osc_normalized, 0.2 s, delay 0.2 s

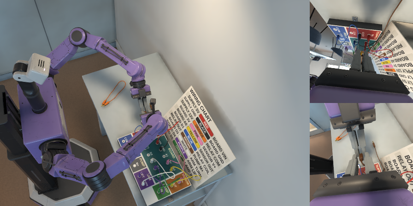R 529 -121 179, 0 71 -71, 100 0 0, 22. L 529 -90 164, 0 -71 -71, 100 0 0, 10. Base. Camera 256 -811 1454, 22 49 -84, 95 -32 6

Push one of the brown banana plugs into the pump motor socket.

[0.000, 0.000, 0.000, 0.000, 0.000, 0.000, 1.00, 0.000, 0.000, 0.000, 0.000, 0.000, 0.000, 0.99, 0.000, 0.000, 0.000]
